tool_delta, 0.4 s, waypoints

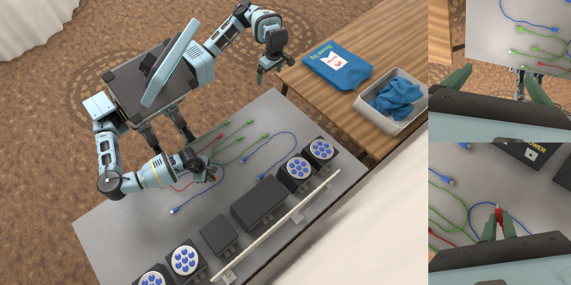R -65 1138 427, 38 92 -5, -14 0 -99, 15. L 210 916 832, 0 100 0, -79 0 -61, 110. Base. Camera 1233, -4 88 47, 100 4 0

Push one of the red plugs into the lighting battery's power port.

R474583502481502543485 L500500500 B500500500
